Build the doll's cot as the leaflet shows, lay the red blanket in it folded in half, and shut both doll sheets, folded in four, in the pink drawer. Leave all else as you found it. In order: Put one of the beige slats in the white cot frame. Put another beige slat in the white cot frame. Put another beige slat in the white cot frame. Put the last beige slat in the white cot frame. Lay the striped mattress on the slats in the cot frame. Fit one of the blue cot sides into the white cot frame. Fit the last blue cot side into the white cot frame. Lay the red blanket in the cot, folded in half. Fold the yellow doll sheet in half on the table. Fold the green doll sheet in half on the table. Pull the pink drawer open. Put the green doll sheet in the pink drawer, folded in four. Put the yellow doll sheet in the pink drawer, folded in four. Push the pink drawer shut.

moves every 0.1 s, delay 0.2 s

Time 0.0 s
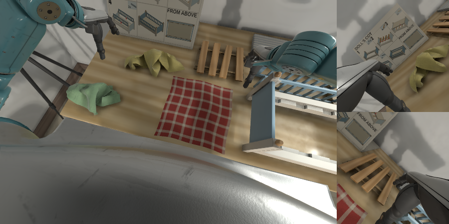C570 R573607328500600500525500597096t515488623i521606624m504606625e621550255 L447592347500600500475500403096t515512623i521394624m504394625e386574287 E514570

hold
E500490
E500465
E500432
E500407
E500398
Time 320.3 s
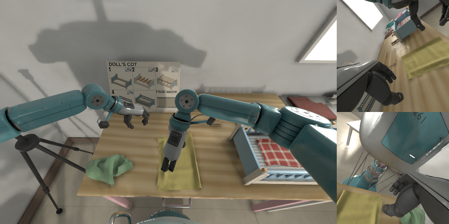C549 R504619298500600500450500413040t515519625i521574625m504574625e579573298 L465624339500600500410500457040t515480624i521426626m504426626e389565285 E500549

R507498510501520500500e520496493 L495497500500493500500
R507497510501520500500 L495496500500492500500
R507497511500519501500 L495496500500492500500
R506498511500519501500 L494497500500493500500
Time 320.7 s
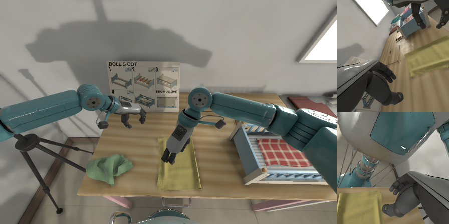C549 R507618301500600500430500428040t515519625i521574625m504574625e586572295 L463622339500600500414500449040t515481624i521425626m504426626e387564283 E500549

R506498511500519500500 L494497500500493500500
R506497510500519500500 L494496500500493500500
R506498510500519500500 L494496500500492500500
R506498510500519500500 L494496500500492500500
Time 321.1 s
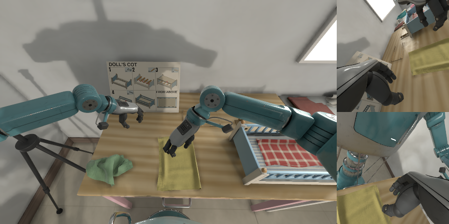C549 R509618306500600500413500451040t515519625i521574625m504574625e593572292 L461621339500600500420500440040t515481624i521425626m504426626e385564281 E500549

R506497510500519500500 L495497500500493500500
R506497511500519500500 L495497500500493500500
R507498511500519500500 L495497500500493500500
R507498510500519500500 L494496500500493500500
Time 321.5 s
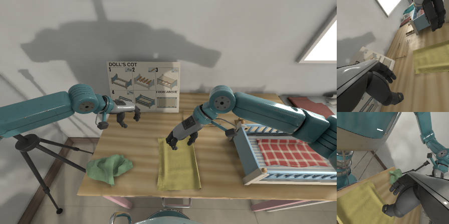C549 R512616311500600500402500481040t515519625i521574625m504574625e599571289 L458619339500600500428500430040t515481624i521425626m504426626e383563280 E500549

R506497510500519500500 L494496500500492500500
R506497511500519500500e509496495 L494496500500492500500
R506498511500519500500e509496495 L495496499500493500500
R506498510501520500500 L495496500500493500500
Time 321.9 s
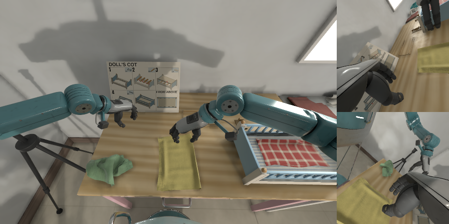C549 R515615315500600500400500509040t515519625i521574625m504574625e603571286 L456618339500600500437500423040t515481624i521425626m504426626e382563278 E500549

R506498510501520500500 L494497500500493500500
R506497510500519500500 L494497500500493500500
R506497511500519500500 L494496500500492500500
R506498511500519500500 L495496500500492500500
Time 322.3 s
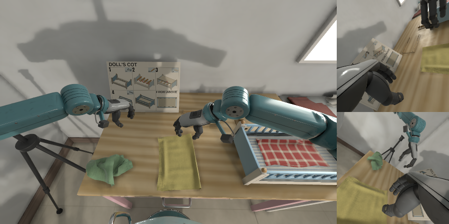C549 R518614320500600500407500537040t515519625i521574625m504574625e606570284 L453616339500600500445500416040t515481624i521425626m504426626e381563277 E500549

R506498510500519500500 L495496500500493500500
R507498510500519500500 L495497500500493500500
R506497511500519500500 L494497500500492500500
R506497510500519500500 L494496500499492500500
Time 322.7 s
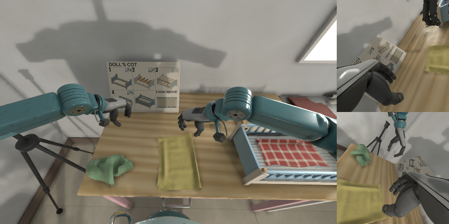C549 R520613324500600500421500561040t515519625i521574625m504574625e607571283 L451614339500600500455501411040t515481624i521425626m504426626e380562276 E500549

R506498510501520500500 L494496500500493500500
R506498511501520500500 L495496500500493501500e498496500
R506497511500519500500 L495497500500493501500
R506497510500519500500 L494496500500493500500
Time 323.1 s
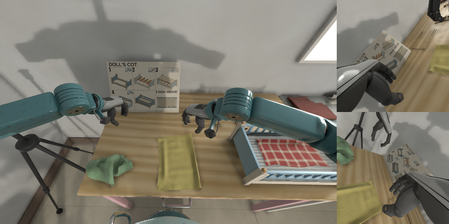C549 R523612329500600500442500581040t515519625i521574625m504574625e606572283 L449613339501600500465500406040t515481624i521425626m504426626e379562275 E500549

R506498510500519499500 L494496500500492500500
R506498510500519499500e491501507 L494496500500492500500
R506498511500519500500e491500507 L495497500500493500500
R505498508500515500500 L496497500500494500500
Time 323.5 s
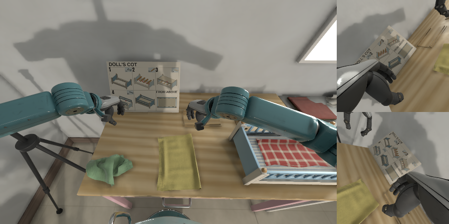C549 R526611333500600500467500594040t515519625i521574625m504574625e603574284 L446611339500600500476500403040t515481624i521425626m504426626e379561275 E500549

R502499504
hold
R500500500
R500500500500500500500
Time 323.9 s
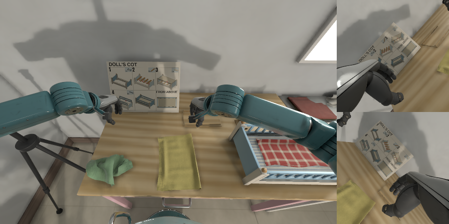C549 R527610336500600500483500599040t515519625i521574625m504574625e600574286 L445610339500600500482500402040t515481624i521425626m504426626e378561275 E500549

B499501500
B497507500
B494518500
B490531500
B486542500
B483551500
